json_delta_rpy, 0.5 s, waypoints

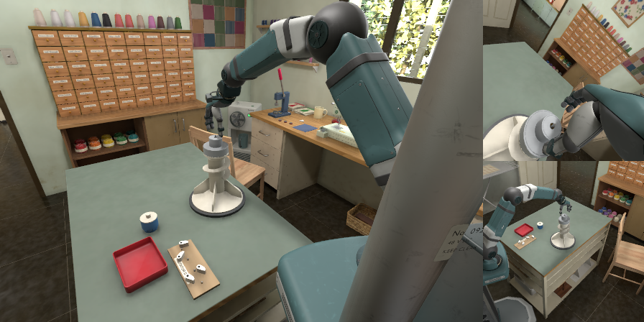R 677 274 320, 0 0 -100, 92 39 0, 73, tips 15 3 125, 22 91 126, 4 91 126. Base. Camera -176 328 635, 87 -16 -46, -17 -99 2

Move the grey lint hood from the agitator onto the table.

{"arm": {"position": {"x": 0.2, "y": 0.0, "z": -38.1}, "rotation": {"roll": 0.1, "pitch": 0.1, "yaw": 0.1}, "grip": 0.64, "thumb": {"thumb_x": 0.1, "thumb_y": 5.1, "thumb_z": 0.0}, "index": {"index_x": -0.7, "index_y": -6.8, "index_z": 0.0}, "middle": {"middle_x": 0.0, "middle_y": -6.2, "middle_z": 0.0}}, "base": {"forward": 0.0, "left": 0.0, "turn_left": 0.1}}
